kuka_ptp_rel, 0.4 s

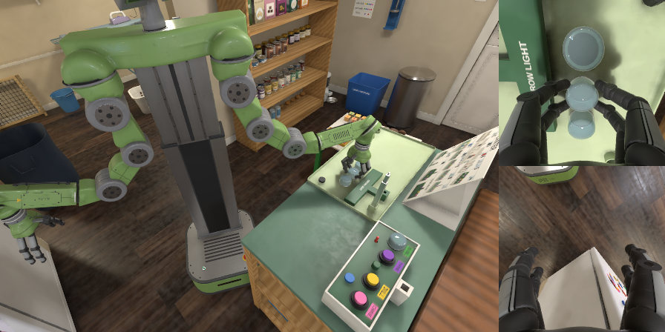R joints 75 -6 45 79 106 164 37, 188 -583 107, 0 0 -100, 100 -10 0, 126, tips 18 -74 147, 18 74 147, -18 74 147, -18 -74 147. L joints 85 22 16 64 135 127 80, 127 694 28, 0 0 -100, -87 -49 0, 35, tips 19 26 146, 18 -25 146, -18 -25 146, -18 26 146. Torso joints 696. Base. Camera 801 99 853, -72 11 -69, 22 97 -8

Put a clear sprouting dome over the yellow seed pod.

R: PTP_REL {A1 -0.01, A2 0.09, A3 -0.10, A4 -0.02, A5 0.04, A6 -0.04, A7 0.04}
L: PTP_REL {A1 -1.01, A2 -3.38, A3 7.18, A4 2.86, A5 -7.89, A6 11.69, A7 -7.41}
L: GRIP(31.8)
